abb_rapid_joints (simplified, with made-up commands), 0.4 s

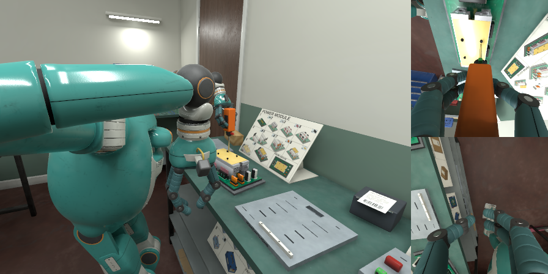R joints 101 122 -74 132 -65 92 19, 270 -397 221, 0 1 -100, -97 -25 0, 14, tips 0 -16 145, 12 14 146, -12 15 146. L joints 105 89 -77 118 -66 58 82, 453 179 242, 26 -47 -85, 86 51 -1, 35, tips 0 26 145, 12 -26 146, -12 -26 146. Torso joints 467. Base. Camera 261 -755 482, 8 95 -31, 100 -8 2
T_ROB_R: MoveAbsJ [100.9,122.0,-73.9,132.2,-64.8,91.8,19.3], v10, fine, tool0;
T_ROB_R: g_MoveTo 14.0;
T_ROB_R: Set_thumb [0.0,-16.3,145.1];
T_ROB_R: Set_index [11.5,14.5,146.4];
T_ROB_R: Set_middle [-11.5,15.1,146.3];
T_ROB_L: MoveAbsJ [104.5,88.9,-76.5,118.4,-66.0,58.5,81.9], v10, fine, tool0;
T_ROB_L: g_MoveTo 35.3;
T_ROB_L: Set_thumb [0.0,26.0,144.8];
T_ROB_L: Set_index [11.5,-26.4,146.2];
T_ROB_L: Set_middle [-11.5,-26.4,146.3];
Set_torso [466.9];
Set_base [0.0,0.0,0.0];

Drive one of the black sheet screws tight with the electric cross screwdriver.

T_ROB_R: MoveAbsJ [101.1,122.0,-73.7,132.2,-64.7,92.0,19.4], v10, fine, tool0;
T_ROB_R: Set_thumb [0.0,-15.7,145.2];
T_ROB_R: Set_index [11.5,13.7,146.2];
T_ROB_R: Set_middle [-11.5,15.2,146.2];
T_ROB_L: MoveAbsJ [104.0,88.7,-77.0,118.6,-66.5,58.3,81.8], v20, fine, tool0;
T_ROB_L: g_MoveTo 20.4;
T_ROB_L: Set_thumb [0.0,-3.7,132.0];
T_ROB_L: Set_index [11.5,-1.4,137.5];
T_ROB_L: Set_middle [-11.5,-1.5,137.5];
